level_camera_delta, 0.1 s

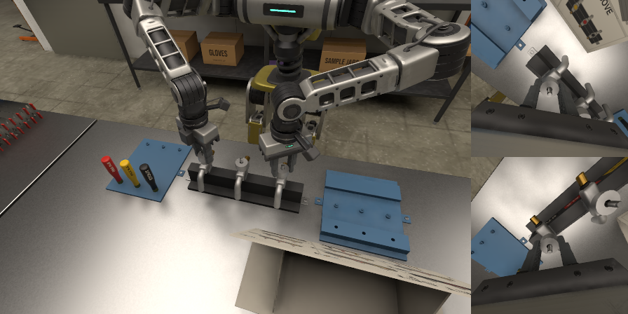R -129 518 496, 0 100 0, 72 0 -69, 33. L 81 518 431, 0 100 0, -96 0 -28, 33. Base. Camera 1498, -6 73 68, 100 8 0

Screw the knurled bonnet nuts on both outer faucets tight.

R500499500500555500467 L500499500500554500467 B500500500
